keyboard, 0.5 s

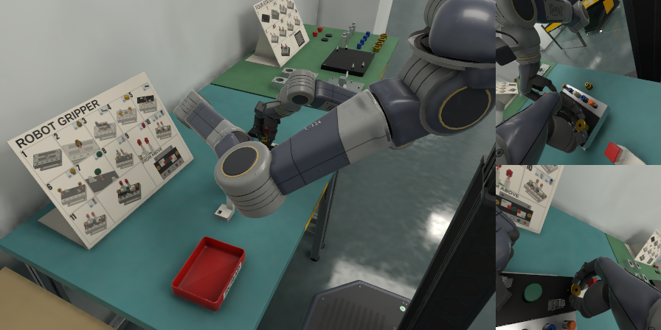R 57 602 897, 0 100 0, -55 0 84, 16, tips 15 31 124, 23 63 125, 6 61 124, -9 40 60, -21 40 54. L -17 601 753, 0 100 0, -80 0 -61, 16, tips 15 -31 124, 24 -62 125, 6 -62 125, -10 -40 60, -21 -40 54. Base. Camera 701, 0 62 79, 100 -1 0

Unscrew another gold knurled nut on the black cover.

R> f1 q48 x15 thumb -1 -1 1 index 0 1 1 middle 0 1 1 ring -1 2 -2 little -1 2 -2 L> d2 f1 s1 q48 x15 thumb -1 9 4 index 2 -5 3 middle 1 -5 3 ring 0 -1 -1 little -1 -2 -2
